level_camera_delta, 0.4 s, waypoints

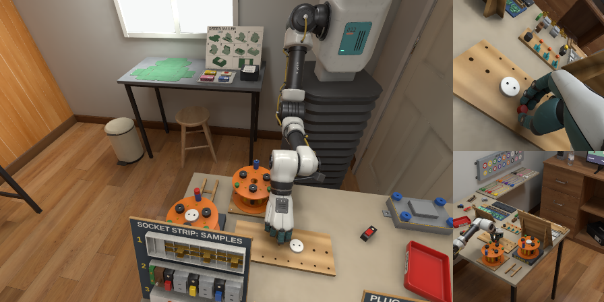R 143 652 368, 0 100 0, -13 0 -99, 12, tips 15 32 124, 24 60 126, 6 58 124, -10 40 66, -21 39 60. Base. Camera 685, -2 65 76, 100 4 0

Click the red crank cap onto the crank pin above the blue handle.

R501505501501499500488t501510498i499494499m500497500r500500497l501500497 B500500500
